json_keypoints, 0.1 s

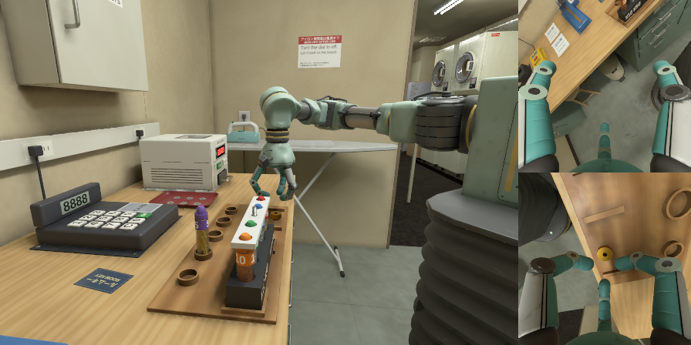R 287 -479 70, 0 0 -100, 17 -99 0, 35, tips 0 -26 133, 22 13 133, -22 13 132. L 379 178 265, 48 -55 -68, -78 -62 -4, 142, tips 0 82 147, 71 -41 147, -71 -41 147. Base. Camera 646 121 308, -44 -86 -23, -89 46 0
{"right": {"points": [286.2, -478.5, 190.1, 281.9, -451.6, 70.1, 291.1, -505.5, 70.2], "thumb": [0.0, -25.5, 132.5], "index": [22.2, 12.5, 132.7], "middle": [-21.6, 12.5, 132.3]}, "left": {"points": [321.7, 244.5, 347.3, 315.8, 127.7, 261.9, 442.4, 228.7, 268.9], "thumb": [0.0, 82.0, 146.6], "index": [71.1, -41.1, 146.5], "middle": [-71.1, -41.1, 146.5]}, "base": [0.0, 0.0, 0.000]}

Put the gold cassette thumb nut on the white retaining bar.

{"right": {"points": [286.7, -479.1, 181.6, 282.3, -451.9, 61.6, 291.5, -506.1, 61.6], "thumb": [0.0, -25.4, 132.4], "index": [21.6, 12.7, 132.8], "middle": [-21.8, 12.7, 132.4]}, "left": {"points": [321.9, 244.6, 347.3, 316.0, 127.8, 261.9, 442.6, 228.7, 268.9]}}
